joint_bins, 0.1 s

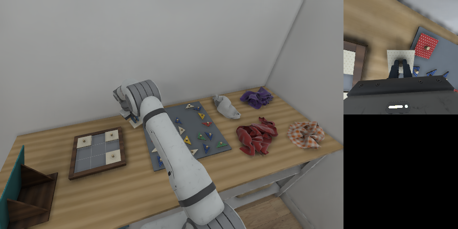R joints -14 62 64 -15 54 -3, 749 131 860, 8 -19 -98, 42 -88 20, 11. Torso joints 541. Base. Camera 3 126 1577, 70 -21 -68, -29 -96 0

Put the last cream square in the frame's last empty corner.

123 122 137 132 125 134 0 128 128 128 128
